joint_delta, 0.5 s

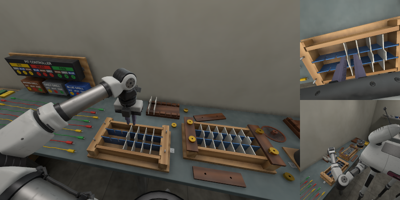R joints -89 101 75 123 72 97 143, 585 170 993, 0 0 -100, 2 -100 0, 18. Torso joints 606. Base. Camera 254 16 1410, 77 15 -63, 19 -98 0

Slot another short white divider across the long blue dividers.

R697518564320531485492500 B500500500
